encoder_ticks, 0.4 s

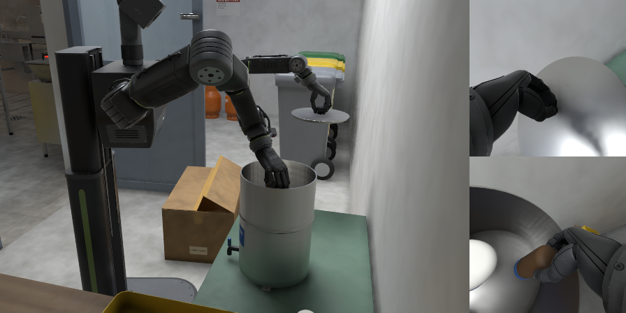R joints 127 31 -145 121 72 -72 140, 479 -229 294, 0 -1 -100, 60 -80 0, 45, tips 14 9 105, 18 67 106, 3 67 105, -11 64 102, -23 65 92. L joints 95 40 -90 57 90 -57 2, 705 288 387, 0 -1 -100, -97 26 0, 18, tips 13 -24 104, 18 -55 105, 4 -53 105, -10 -49 102, -23 -51 92. Torso joints 662. Base. Camera 346 -1241 772, 2 94 -35, 100 -1 1
3488,2397,395,3427,2869,1225,3636,45,14,9,105,18,67,106,3,67,105,-11,64,102,-23,65,92,3126,2498,1020,2693,3075,1400,2076,18,13,-24,104,18,-55,105,4,-53,105,-10,-49,102,-23,-51,92,662,0,0,2048

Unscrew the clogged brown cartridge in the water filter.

3454,2695,457,3508,2614,1433,3043,29,15,47,93,18,46,100,4,52,102,-11,59,102,-23,61,92,3127,2498,1021,2692,3076,1400,2075,3,15,-42,98,17,-41,101,4,-49,103,-10,-49,102,-23,-51,92,662,0,0,2048
